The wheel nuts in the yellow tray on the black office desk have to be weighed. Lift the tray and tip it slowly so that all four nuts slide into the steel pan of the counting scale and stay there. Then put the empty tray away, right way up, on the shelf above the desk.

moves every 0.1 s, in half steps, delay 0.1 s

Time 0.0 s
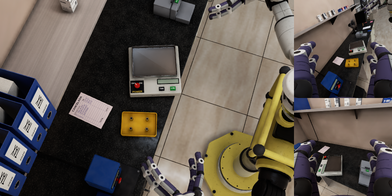C570 R586890539402522497497504600202t529383735i529616735m471616735r471384735e701974592 L533890330473518594589542517202t529617735i529383734m471383734r471617734e586975196

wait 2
Le485512511
Le480516515
Le476514518
Le476514518
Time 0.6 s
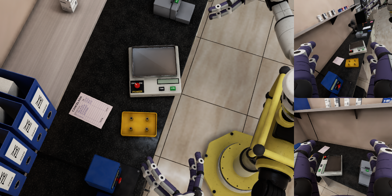C570 R586891539402522497497503600202t529383735i529616735m471616735r471384735e701974592 L533890330473518594589542518202t529617735i529383734m471383734r471617734e582977198

Le478514517
Le478514517
Le475514521
Le472516524
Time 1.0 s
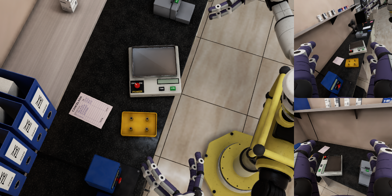C570 R586890539402522497497503600202t529383735i529616735m471616735r471384735e701974592 L533890330473518595589542518202t529617735i529383734m471383734r471617734e577981203

Le471514526
Le469516529
Le469514529
Le469514529
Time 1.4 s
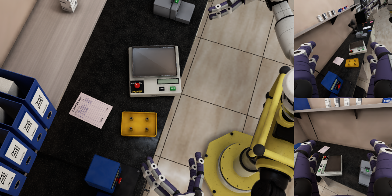C570 R586890539402522497497503600202t529383735i529616735m471616735r471384735e701974592 L533890330473518595589542518202t529617735i529383734m471383734r471617734e572983207

Le471512528
Le469512533
Le467512536
Lt500499500i500501500m500501500r500499500e466512538
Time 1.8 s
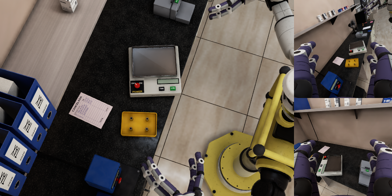C570 R586890539402522497497503600202t529383735i529616735m471616735r471384735e701974592 L533890330473518595589542518202t529617735i529383734m471383734r471617734e566987214

L493508511497498499500t500488500i500512500m500512500r500488500e475510527
L481520527497492497500i500512500m500512500
L469538548496486495500t500489500i500511500m500511500r500489500
L461550561498480492500t500494500
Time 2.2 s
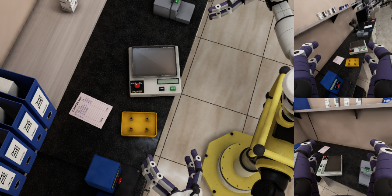C570 R586891539402522497497503600202t529383735i529616735m471616735r471384735e701974592 L530893334470520593589541520186t529606735i529395735m471395735r471605735e561989219

L457560570496474489500t500495500i500504500m500504500r500496500
L459560570496470489500t500496500i500504500m500504500r500496500
L465560568496466489500t500502501i500506501m500506501r500494501e505464482
L466562565498466486500t500492503i500520503m500520503r500480503e487462500
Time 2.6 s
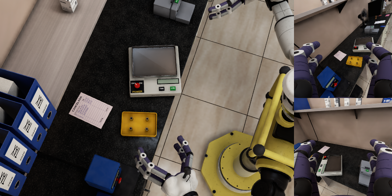C570 R586890539402522497498503600202t529383735i529616735m471616735r471384735e701974592 L519908350451527583586533539174t529600735i529400735m471400735r471599735e564982214

L469558562498468486500t500498500i500506501m500506501r500494501e470460518
L474556557498468488500t500489501i500515502m500515502r500485502e449474546
L478554555498468488500t500504498i500489498m500489498r500511498e433484567
L476556558500468487500i500490498m500490498e427486582
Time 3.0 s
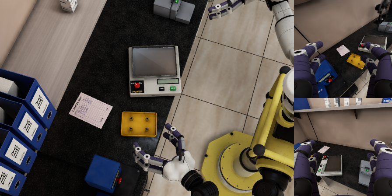C570 R586890539402522497498503600202t529383735i529616735m471616735r471384735e701974592 L513919361437533571578527557154t529593736i529413737m471413737r471587737e557977219

L476556558500468485500t500506498e424484596
L480556555500468485500e425488608
L482558554500468485500e430488617
L482560556500466485500e439472604
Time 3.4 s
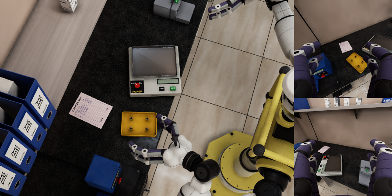C570 R586891539403522497498503600202t529383735i529616735m471616735r471384735e701974592 L507931371426539554564518575172t529599735i529402735m471402735r471598735e542975239

L484560555501466485500e450452587
L485562553502466487500e459442576
L485564553502468487500e465440574
L486568555503468484500e469434573
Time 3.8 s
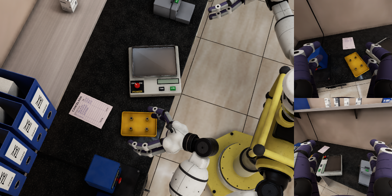C570 R586890539402522497498503600202t529383735i529616735m471616735r471384735e701974592 L503944382418546535544511589172t529599734i529401735m471401735r471599735e531967258

L487572557503468484500e473428574
L487580559504468486500e476430577
Re500506500 L489582558504470486500e483438577
L492590559506472486500e486440576
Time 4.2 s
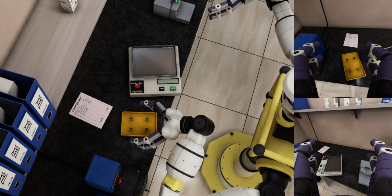C570 R586891539402522497498503600202t529383735i529616735m471616735r471384735e701974592 L500960393416551515520505598172t529599734i529401735m471401735r471599735e525953276

L494588559505478488500e492440566
L497590556503486491500e497442556
L500582546504494492500e501454544
L502564533502500493500e502462520
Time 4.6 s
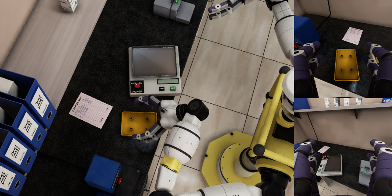C570 R586891540402522497498503600202t529383735i529616735m471616735r471384735e701974592 L499979405417555502503501600172t529599734i529401735m471401735r471599735e523940293

L502542520e502478508
L501520510e503488495
hold
hold
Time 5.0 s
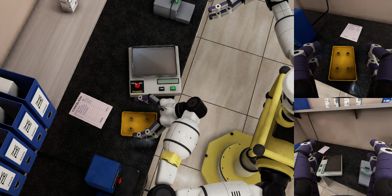C570 R586891540402522497497504600202t529383735i529616735m471616735r471384735e701974592 L499987409417556502503501600172t529599734i529401735m471401735r471599735e523935298

hold
L490520503t500492500i500510500m500510500r500490500e500494494
L480542504e503480497
L476560503i500504500m500504500r500496500e505466496
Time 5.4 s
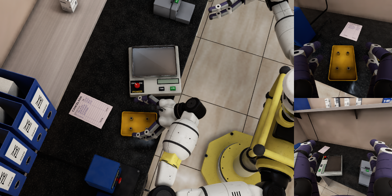C570 R586890540402521497497503600202t529383735i529616735m471616735r471384735e701974592 L498989409418557503504500600163t529595734i529406735m471406735r471594735e523934297

L480568502t500499500i500503500m500503500r500497500e503486501
L486562502e497508499
L494556500t500499500
L498544501t500499500i500502500m500502500
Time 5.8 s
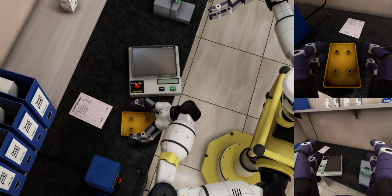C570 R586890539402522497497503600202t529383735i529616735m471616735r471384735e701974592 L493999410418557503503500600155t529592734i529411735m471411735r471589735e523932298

L500532500t500494501i500510501m500510501r500491501
L500518500t500498500i500503500m500503500r500497500
L500506500i500498500m500498500r500501500
Lr500504499
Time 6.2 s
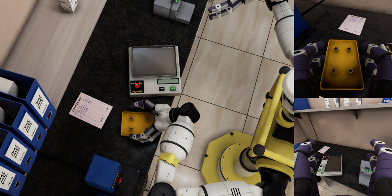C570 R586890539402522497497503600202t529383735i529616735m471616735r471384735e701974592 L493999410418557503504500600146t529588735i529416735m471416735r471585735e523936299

Lt500490500i500511500m500499500r500490500
Lt500487500i500511499m500499499r500490499
Lt500487500i500511500r500489500
Lt500493500i500511500m500499500r500488500
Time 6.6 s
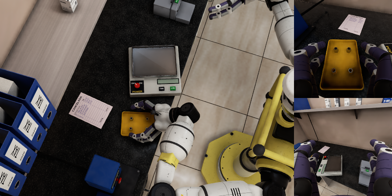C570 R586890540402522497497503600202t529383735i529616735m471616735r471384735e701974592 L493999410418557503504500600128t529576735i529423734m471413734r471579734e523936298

Li500512500r500500501
Lt500497500i500512500r500501500
Lt500495500i500505500
Lt500494500i500504500r500502500
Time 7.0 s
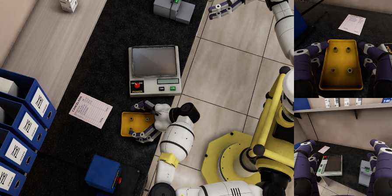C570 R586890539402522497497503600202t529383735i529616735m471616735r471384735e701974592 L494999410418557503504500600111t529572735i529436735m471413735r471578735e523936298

Lt500494500r500501500
Lt500500499i500504500m500503500r500496500
Lt500491499i500517498m500518500r500482499
Lt500481498i500531495m500534500r500466498
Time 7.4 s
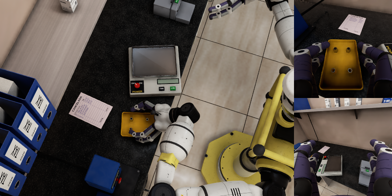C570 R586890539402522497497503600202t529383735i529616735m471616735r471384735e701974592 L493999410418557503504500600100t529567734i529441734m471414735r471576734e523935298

Lt500473496i500539491m500545497r500456494
Lt500481497i500527493r500457495
Lt500512502i500474504m500524500r500486500
Lm500528499r500483500
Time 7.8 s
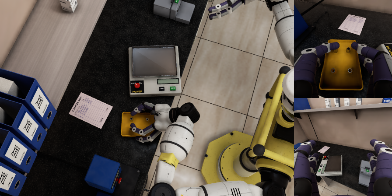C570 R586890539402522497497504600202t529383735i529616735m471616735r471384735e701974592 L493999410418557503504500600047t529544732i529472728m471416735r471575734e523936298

Lm500533499r500481500
Li500487501m500537498r500477500
L500502500m500540497r500474499
Lt500501500m500543496r500470498
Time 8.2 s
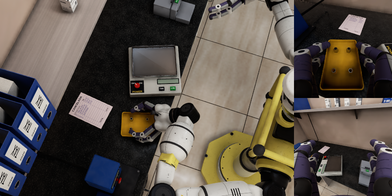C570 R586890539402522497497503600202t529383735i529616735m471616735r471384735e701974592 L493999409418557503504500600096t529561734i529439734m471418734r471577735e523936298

Lm500546495r500467498
Lm500549494r500463497
Lm500552494r500460497
Lm500556493r500457496
Lm500559492r500454495
Lm500562490r500451494
Lm500564489r500447493
Lm500567488r500444492
Lr500441491
Lr500439490
Lr500436488
Lr500434488
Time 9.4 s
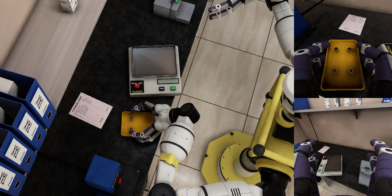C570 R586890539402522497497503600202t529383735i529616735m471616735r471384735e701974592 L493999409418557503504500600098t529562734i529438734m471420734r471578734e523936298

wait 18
L501494502
L501480502
L500458500
L500436500
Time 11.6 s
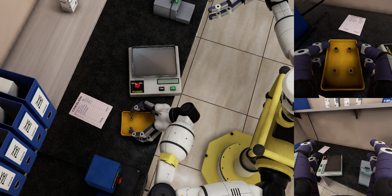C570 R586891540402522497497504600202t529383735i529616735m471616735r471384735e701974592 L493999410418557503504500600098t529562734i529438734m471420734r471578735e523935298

L500424500
L501420502
L501426502500500500500e508458493
L500438500e508462493
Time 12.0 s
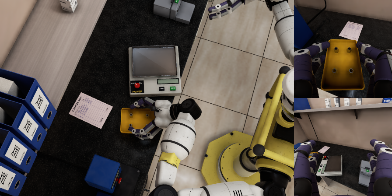C570 R586891539402522497497504600202t529383735i529616735m471616735r471384735e701974592 L493990410418558504504500600098t529562734i529438734m471420734r471578735e524928296

L500462500
L500482500
hold
hold
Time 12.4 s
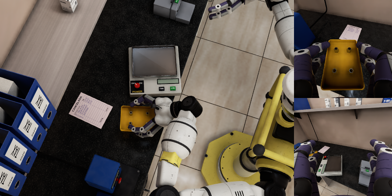C570 R586891540402522497497504600202t529383735i529616735m471616735r471384735e701974592 L493984410418558504504500600098t529562734i529438734m471420734r471578735e526922295

hold
hold
hold
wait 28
L507490515500502500500
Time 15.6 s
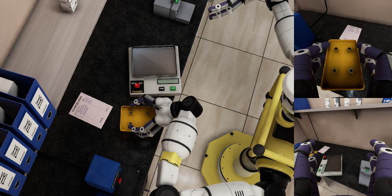C570 R586891539402522497497503600202t529383735i529616735m471616735r471384735e701974592 L493984410418557503504500600098t529562734i529438734m471420734r471578735e526923295

L512482532500504500500
L518474551500508500500
L523472564499510498500
L529474579499514498500
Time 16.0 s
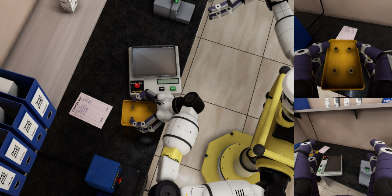C570 R586891540402522497497503600202t529383735i529616735m471616735r471384735e701974592 L496980417418557507508500600098t529562734i529438734m471420734r471578735e526921300

L532474593502518499500
L536476600502522499500e506484553
L535480598500526500500e507486548
L535484598495530497500e508486544
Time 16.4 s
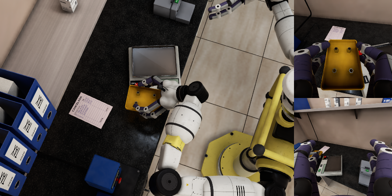C570 R586891539402522497497503600202t529383735i529616735m471616735r471384735e701974592 L503975438420558516521501598098t529562734i529438734m471420734r471578735e527918313

L533488597490534495500
L530488593488534495500
L529490585486534494500
L528492581482534495500
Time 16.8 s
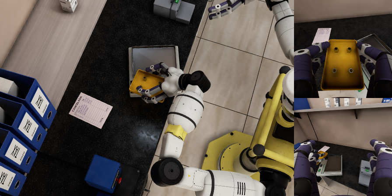C570 R586891540402522497498503600202t529383735i529616735m471616735r471384735e701974592 L510974459427563527542509590098t529562734i529438734m471421734r471578735e529915324

L524494576480532496500
L524494576480530496500
L523494572478528497500
L518492563476528497500
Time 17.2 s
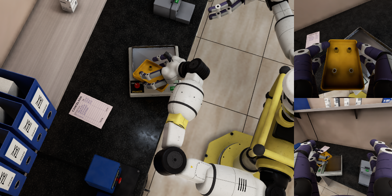C570 R586891539402522497498503600202t529383735i529616735m471616735r471384735e701974592 L515973475436570531561522577098t529562734i529438734m471421734r471578735e532912336

L509490548477526499500
L496488527479526500500
L489488512482524502500
L485488505482524504500
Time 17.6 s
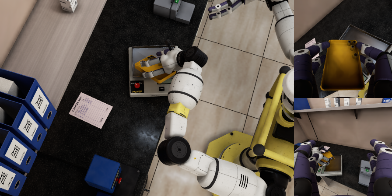C570 R586891540402522497497503600202t529383735i529616735m471616735r471384735e701974592 L517972484442577528574534558098t529562734i529438734m471421734r471579735e536909346

L485488507480526504500
L486488509480526504500
L487488511482524502500
L487488511482524504500
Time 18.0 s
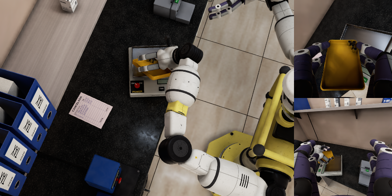C570 R586891540402522497497503600202t529383735i529616735m471616735r471384735e701974592 L514970486446580527583544534098t529562734i529438734m471421734r471579735e538907348

L489490512483524505500
L491492511483524505500
L491492511483526505500
L492492513483526507500
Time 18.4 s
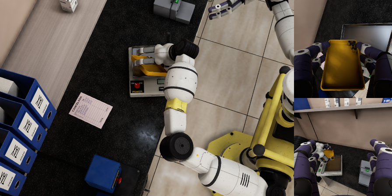C570 R586891540402522497497503600202t529383735i529616735m471616735r471384735e701974592 L511969488449582526586550514098t529562734i529438734m471421734r471579735e539907350

L494492513483524507500
L496492514484526509500
L496494514484526509500
L498496513486524509500
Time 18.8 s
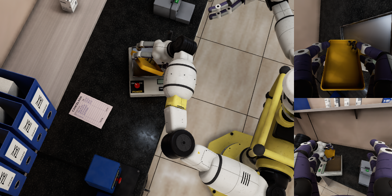C570 R586891540402522497497503600202t529383735i529616735m471616735r471384735e701974592 L510968491449583525583554489098t529562734i529438734m471421734r471579735e541906353

L500496513488522508500
L501496510490520509500
L500496506492514507500
L501496504495508504500
